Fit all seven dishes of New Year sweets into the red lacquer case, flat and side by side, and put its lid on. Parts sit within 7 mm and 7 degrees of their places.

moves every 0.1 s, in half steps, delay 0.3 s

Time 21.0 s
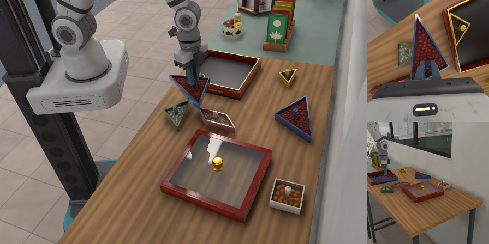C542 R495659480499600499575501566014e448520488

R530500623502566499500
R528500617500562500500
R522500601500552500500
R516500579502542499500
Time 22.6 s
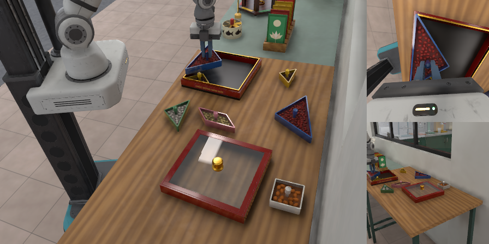C542 R507667531500600500598500478014e460530515

R501498497502500499500
R500500496
R499504496
R500508500
R500510500
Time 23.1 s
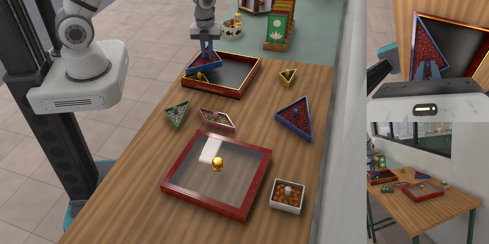C542 R507667531500600500598500478014e460530515

R500510500
R497510499
R498510501
R497508499
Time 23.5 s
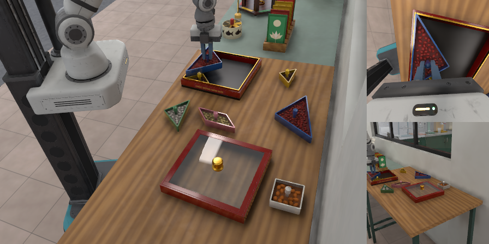C542 R507669530500600500598500478014e461531515

R497508499
R497508499
R497510499
R496510500
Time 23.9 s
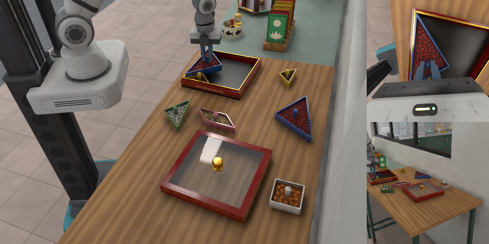C542 R507672530500600500598500478014e463532515

R496510500
R498508501
R498508501
R498506501
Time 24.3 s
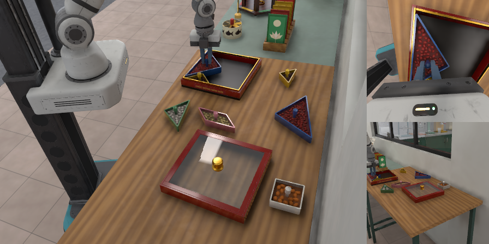C542 R507674530500600500598500478014e464533516

R498506501
hold
R500498500
hold
